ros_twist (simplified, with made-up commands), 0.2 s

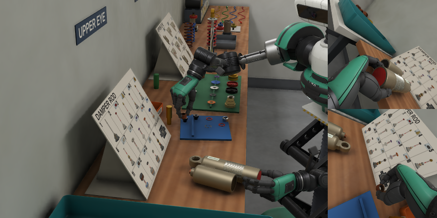R 606 -112 107, 1 0 -100, 95 32 1, 9, tips 15 31 124, 15 64 125, 7 45 63, -10 43 56, -22 41 51. L 523 234 25, 69 -72 -3, -72 -69 -1, 48, tips 15 -12 124, 24 -76 125, 6 -75 126, -10 -43 56, -22 -42 51. Base. Camera 1161 1252 767, -30 -87 -40, -94 33 0

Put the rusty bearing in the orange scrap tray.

right_twist: {linear: {x: 0.019, y: -0.232, z: 0.048}, angular: {x: 0.00, y: 0.00, z: -0.08}}
right_gripper: {position: 0.000}
right_thumb: {thumb_x: 0.000, thumb_y: -0.026, thumb_z: 0.010}
right_index: {index_x: -0.002, index_y: 0.025, index_z: 0.010}
right_middle: {middle_x: 0.000, middle_y: 0.000, middle_z: 0.000}
right_ring: {ring_x: 0.000, ring_y: 0.000, ring_z: 0.000}
right_little: {little_x: -0.003, little_y: 0.007, little_z: -0.006}
left_twist: {linear: {x: 0.000, y: 0.000, z: 0.000}, angular: {x: 0.00, y: 0.00, z: 0.00}}
left_gripper: {position: 0.033}
left_thumb: {thumb_x: 0.000, thumb_y: 0.000, thumb_z: 0.000}
left_index: {index_x: 0.000, index_y: 0.000, index_z: 0.000}
left_middle: {middle_x: 0.000, middle_y: 0.000, middle_z: 0.000}
left_ring: {ring_x: 0.000, ring_y: 0.000, ring_z: 0.000}
left_little: {little_x: 0.000, little_y: 0.000, little_z: 0.000}
cmd_vel: {linear: {x: 0.000, y: 0.000}, angular: {z: 0.00}}
